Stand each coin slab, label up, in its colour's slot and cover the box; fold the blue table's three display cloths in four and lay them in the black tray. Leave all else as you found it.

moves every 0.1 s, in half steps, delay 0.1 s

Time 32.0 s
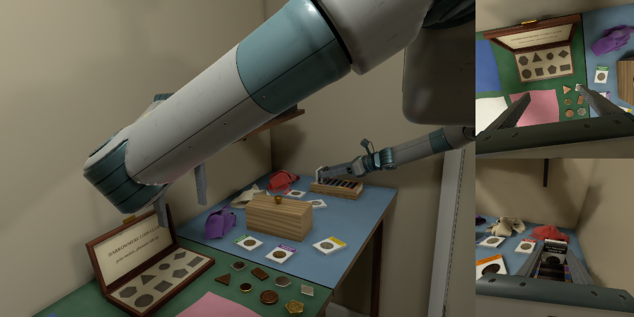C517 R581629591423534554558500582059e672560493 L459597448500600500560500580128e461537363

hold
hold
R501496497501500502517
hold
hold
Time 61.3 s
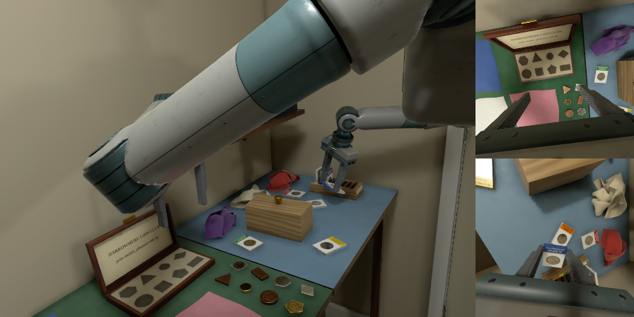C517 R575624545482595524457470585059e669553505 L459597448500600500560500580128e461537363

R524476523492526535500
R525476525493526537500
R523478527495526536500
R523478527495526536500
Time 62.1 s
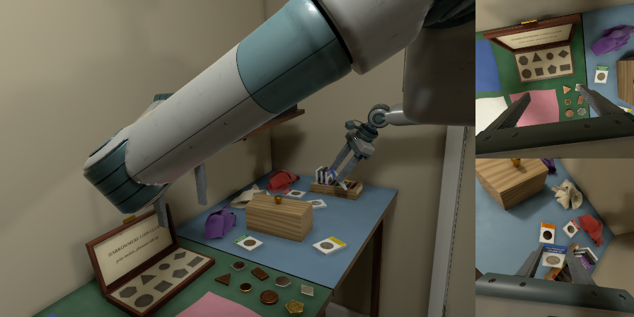C517 R583617554451583527499468595059e688549491 L459597448500600500560500580128e461537363

R519486544495526536500
R517488545494526534500
R516488547494526534500
R515490550495526536500
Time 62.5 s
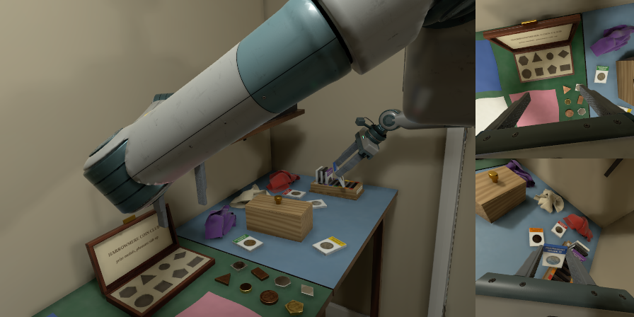C517 R586615562439572533520474594059e691550485 L459597448500600500560500580128e461537363

R517490549495526536500
R518490551495528536500
R518490551494528534500
R515490550494526534500
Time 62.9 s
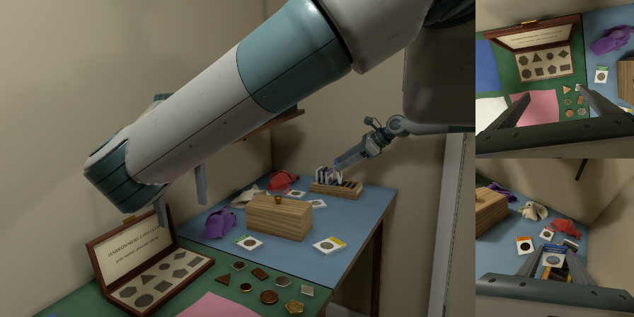C517 R589614571430559541539484591059e691552482 L459597448500600500560500580128e461537363

R514492548494526534500
R511498545496526534500
R502514538497518525500
R494528528
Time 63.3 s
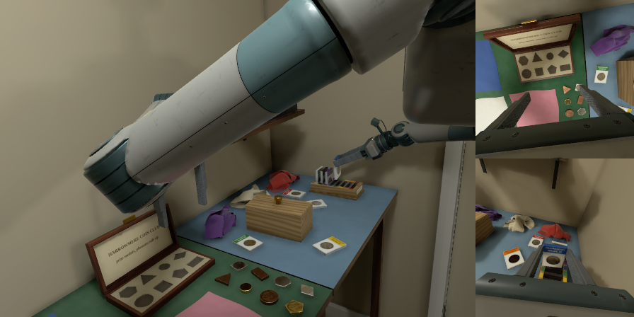C517 R591613580426546550555497584059e686558478 L459597448500600500560500580128e461537363

R488530520
R489526511500502500500
R493516505
hold
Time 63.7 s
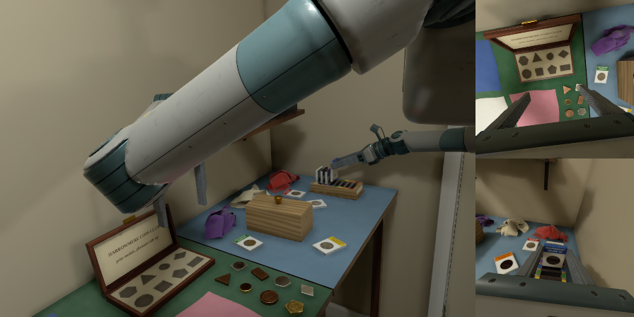C517 R590618584426542553558501581059e678565477 L459597448500600500560500580128e461537363

hold
hold
hold
R501498497
R503502497
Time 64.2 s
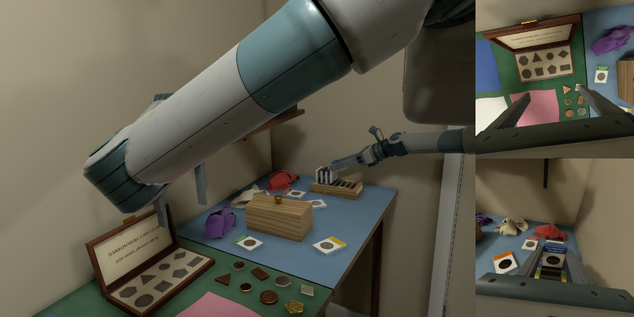C517 R589619584426542553558500581059e677565477 L459597448500600500560500580128e461537363

R502506495
R502510495
R502512495
R501512497
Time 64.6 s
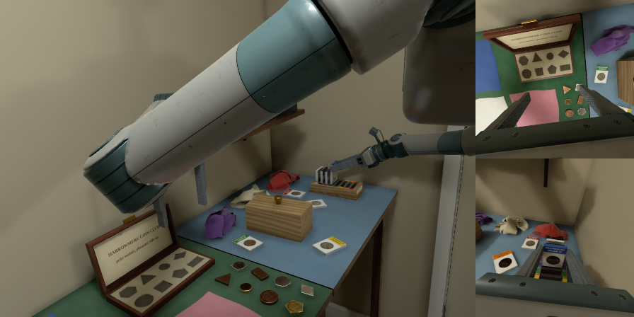C517 R590621584426542553558500581059e677566476 L459597448500600500560500580128e461537363

R501510497
R501506497
hold
hold
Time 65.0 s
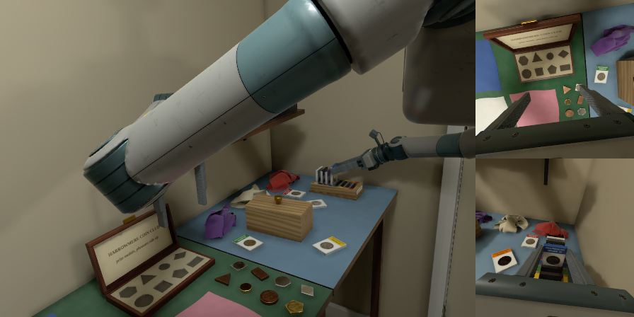C517 R590623584426542553558500581059e675568475 L459597448500600500560500580128e461537363

hold
R501500497
R501504497
R499510498
R499514498
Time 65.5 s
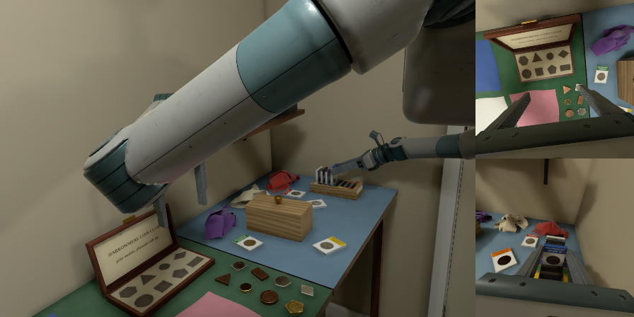C517 R590624584426542553558500581059e674568475 L459597448500600500560500580128e461537363

R499516498
R501518497
R501514497
R501510497
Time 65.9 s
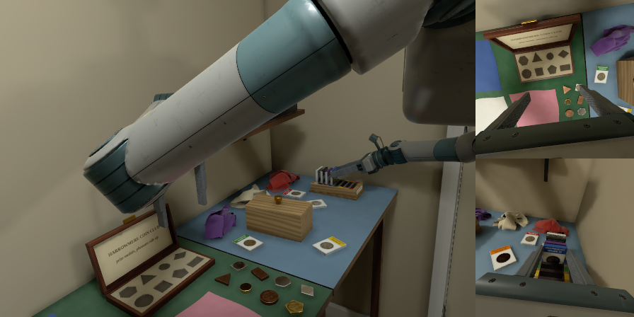C517 R590627584426542553558500581059e671570475 L459597448500600500560500580128e461537363

hold
hold
hold
hold
R501498497500500500517
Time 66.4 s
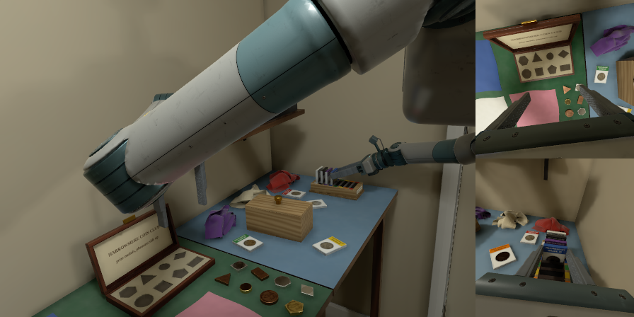C517 R590629584426542553558500581059e670571474 L459597448500600500560500580128e461537363

hold
hold
R499496498
hold
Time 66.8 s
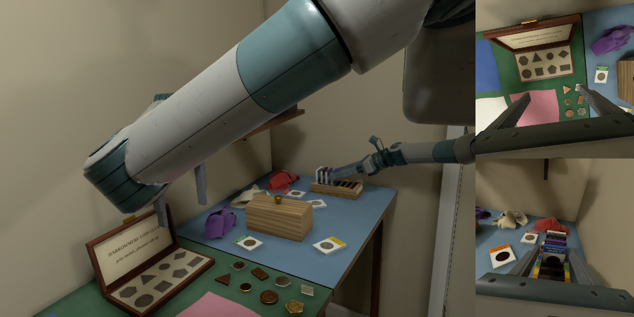C517 R590629584426542553558500581076e670571474 L459597448500600500560500580128e461537363

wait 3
R502484495
R505468492
R509448484
R508436476499500498500
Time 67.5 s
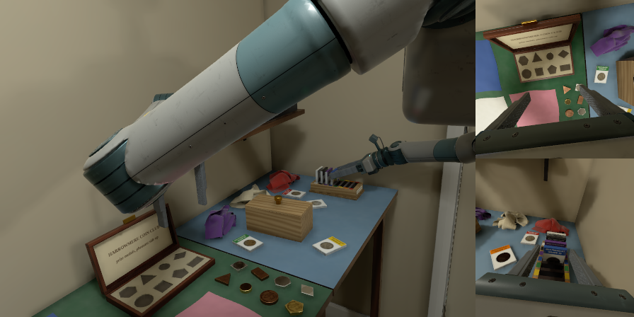C517 R590627584426543553558501581076e672570474 L459597448500600500560500580128e461537363

R499446460496500495500
R489462444493502492500e562454504
R482476432489502489500e532488477
R476482421488504485500e497526441
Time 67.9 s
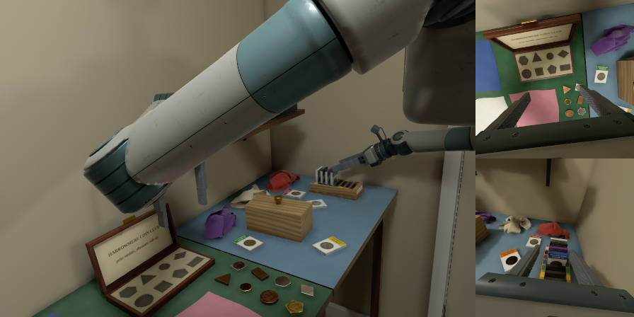C517 R590618578428546552559500581076e684562475 L459597448500600500560500580128e461537363

R472484406485506482500e471552415
R472486393483508479500e458558409
R471488385481508477500e454554413
R469488381480508476500
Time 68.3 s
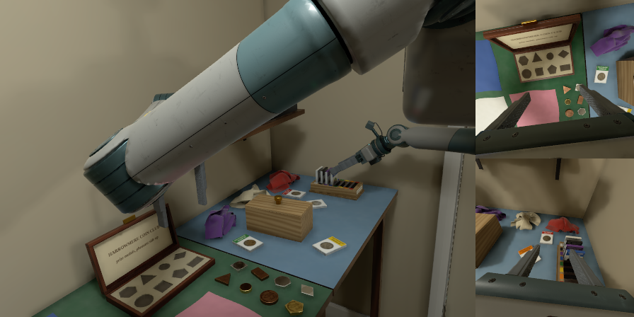C517 R585616563434557549561502579076e681568462 L459597448500600500560500580128e461537363

R466490383480508476500
R459490383480508476500
R453492383481506477500
R447494383481506479500
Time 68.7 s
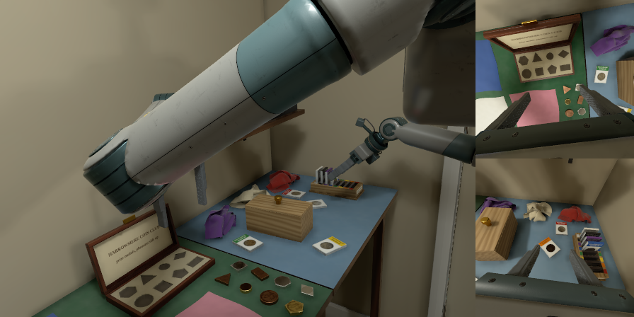C517 R579614543446571545565502576076e672576450 L459597448500600500560500580128e461537363

R441496386482504481500e418538465
R435498388484504480500
R432500391485504482500
R429500394485504482500
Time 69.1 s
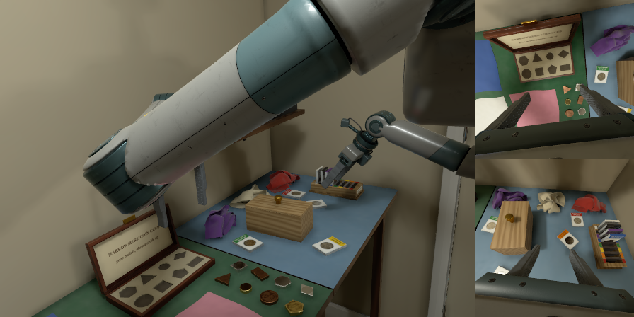C517 R569614524456581538568502573076e660582443 L459597448500600500560500580128e461537363

R427500395485504482500
R426502396485504482500
R426502396485506482500
R424502398485506482500
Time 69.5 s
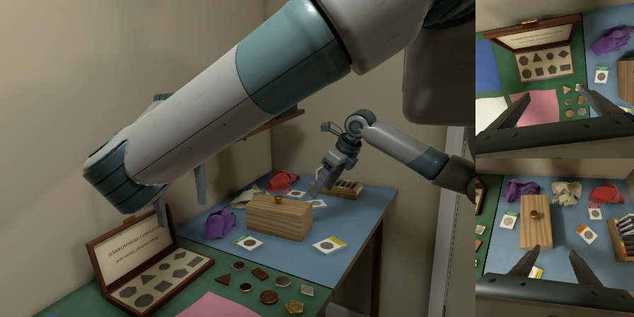C517 R556614506466589532570501571076e642587438 L459597448500600500560500580128e461537363

R420506404483504483500
R415512413485504484500
R410522428487504488500
R406528444490502491500
